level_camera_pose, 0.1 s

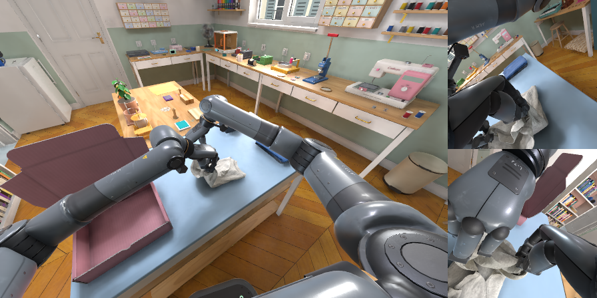R -111 455 468, 4 100 2, -95 4 -31, 0, tips 15 39 124, 24 53 126, 6 49 124, -13 48 121. L -54 453 372, 8 100 3, -84 8 -54, 0, tips 15 -44 123, 24 -50 125, 6 -59 124, -13 -49 120. Base. Head -14 43. Camera 580, 0 68 73, 100 0 0
R472614367504600502405504469000t500500500i500500500m500500500r500500500 L486613343508600503416508446000t500500500i500500500m500500500r500500500 B500500500 E500500

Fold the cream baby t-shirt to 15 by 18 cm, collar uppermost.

R479614370504600501405504469000t504522492i499485494m500496498r500501500 L493614346509600503416509446000t506476488i498515493m500508497r500500501 E501500
